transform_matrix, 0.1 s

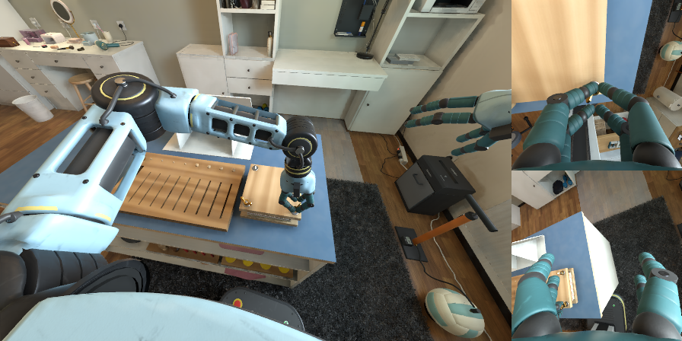R 554 -284 1092, 51 27 -82, -7 -93 -35, 112, tips 19 -66 131, 19 66 131, -19 66 131, -19 -66 131. L 394 -20 898, -6 -17 -98, 10 -98 17, 0, tips 18 9 131, 19 -6 131, -19 -10 131, -19 6 131. Base. Head 17 50. Camera 128 21 1331, 62 19 -76, 29 -96 0
right matrix: 0.858 -0.065 0.510 0.554 -0.234 -0.933 0.274 -0.284 0.458 -0.354 -0.815 1.092; gripper: 0.112; thumb: 0.019 -0.066 0.131; index: 0.019 0.066 0.131; middle: -0.019 0.066 0.131; ring: -0.019 -0.066 0.131
left matrix: 0.993 0.098 -0.065 0.394 0.085 -0.981 -0.173 -0.020 -0.081 0.166 -0.983 0.898; gripper: 0.000; thumb: 0.018 0.009 0.131; index: 0.019 -0.006 0.131; middle: -0.019 -0.010 0.131; ring: -0.019 0.006 0.131
base: 0.000 0.000 0.000
head: 0.295 0.866

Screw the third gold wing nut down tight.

right matrix: 0.857 -0.065 0.511 0.554 -0.234 -0.933 0.273 -0.284 0.459 -0.353 -0.815 1.092; thumb: 0.019 -0.065 0.131; middle: -0.019 0.065 0.131; ring: -0.019 -0.065 0.131
left matrix: 0.775 0.623 -0.102 0.397 0.580 -0.766 -0.276 -0.020 -0.251 0.155 -0.956 0.901; thumb: 0.018 0.001 0.128; index: 0.019 0.002 0.127; middle: -0.019 0.001 0.127; ring: -0.019 -0.001 0.127
